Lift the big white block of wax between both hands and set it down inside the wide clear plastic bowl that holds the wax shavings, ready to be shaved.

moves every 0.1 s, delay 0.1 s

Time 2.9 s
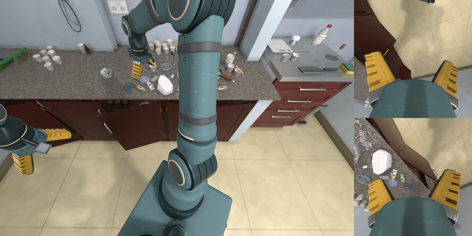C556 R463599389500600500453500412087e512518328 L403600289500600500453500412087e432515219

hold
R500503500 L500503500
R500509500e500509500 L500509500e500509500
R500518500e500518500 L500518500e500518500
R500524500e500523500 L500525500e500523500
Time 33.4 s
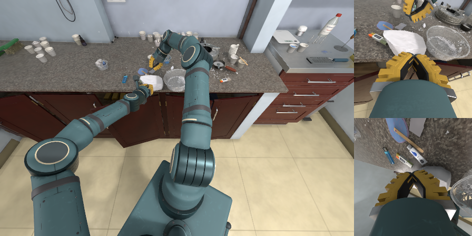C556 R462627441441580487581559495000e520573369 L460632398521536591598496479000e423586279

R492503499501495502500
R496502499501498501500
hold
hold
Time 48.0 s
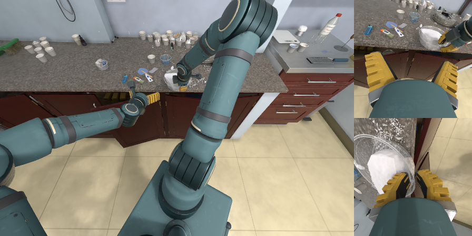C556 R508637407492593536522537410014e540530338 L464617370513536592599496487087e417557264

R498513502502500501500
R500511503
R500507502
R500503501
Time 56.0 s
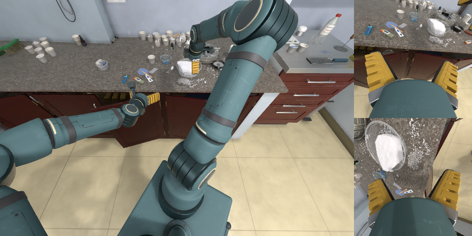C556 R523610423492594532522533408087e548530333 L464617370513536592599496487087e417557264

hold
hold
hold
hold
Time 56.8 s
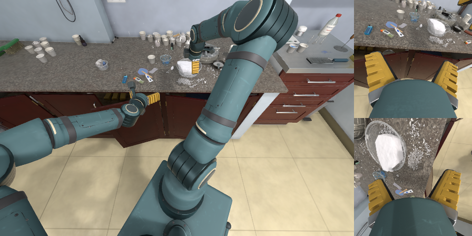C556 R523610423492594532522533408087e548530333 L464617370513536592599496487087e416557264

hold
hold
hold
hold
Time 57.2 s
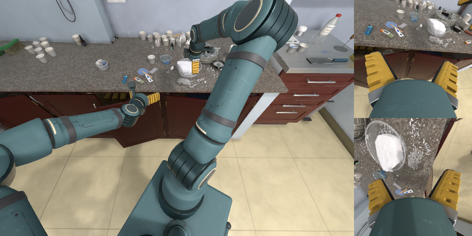C556 R523610423492594532522533408087e548530333 L464617370513536592599496487087e416557264

hold
hold
hold
hold
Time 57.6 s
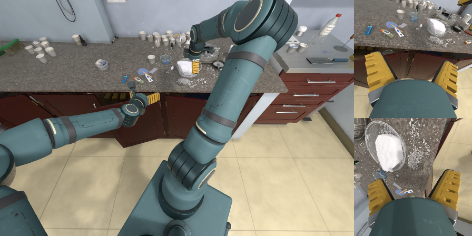C556 R523610423492594532522533408087e548530333 L464617370513536592599496487087e416557264

hold
hold
hold
hold
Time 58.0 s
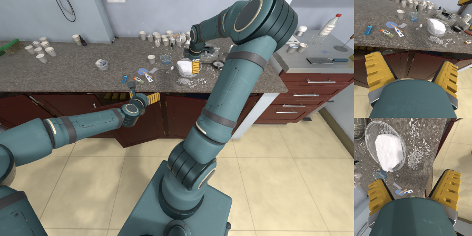C556 R523610423492594532522533408087e548530333 L464617370513536592599496487087e416557264

hold
hold
hold
hold
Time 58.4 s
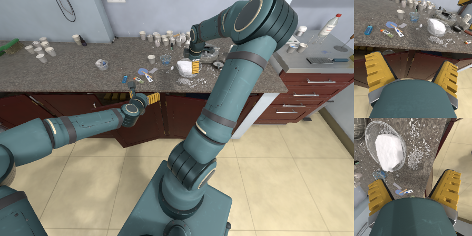C556 R523610423492594532522533408087e548530333 L464617370513536592599496487087e416557264

hold
hold
hold
hold
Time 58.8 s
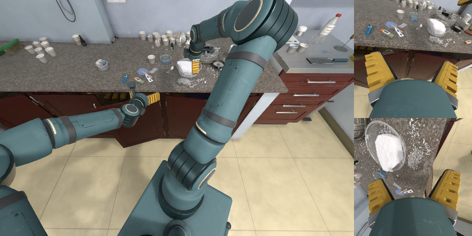C556 R523610423492594532522533408087e548530333 L464617370513536592599496487087e416557264

hold
hold
hold
hold
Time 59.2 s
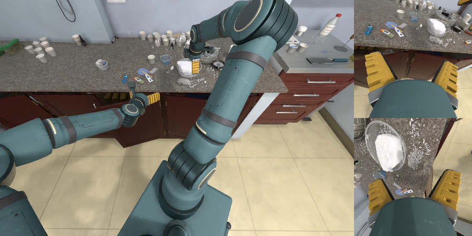C556 R523610423492594532522533408087e548530333 L464617370513536592599496487087e416557264

hold
hold
hold
hold
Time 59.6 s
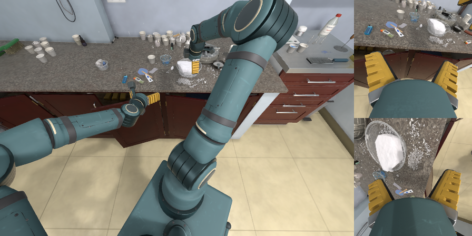C556 R523610423492594532522533408087e548530333 L464617370513536592599496487087e416557264

done
